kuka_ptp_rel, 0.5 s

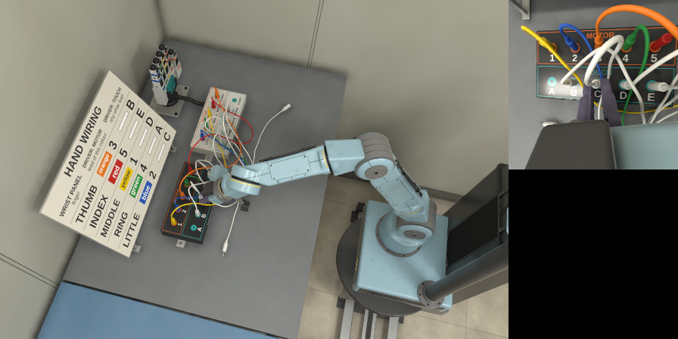R joints 0 28 20 82 -32 38 8, 707 143 74, 63 12 -77, 19 -98 0, 10. Torso joints 237. Base. Camera 468 594 1296, 9 -43 -90, -97 -23 1

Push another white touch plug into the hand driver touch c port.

PTP_REL {A1 0.00, A2 -0.06, A3 -0.03, A4 0.19, A5 0.02, A6 -0.17, A7 0.10}
GRIP(0.0)
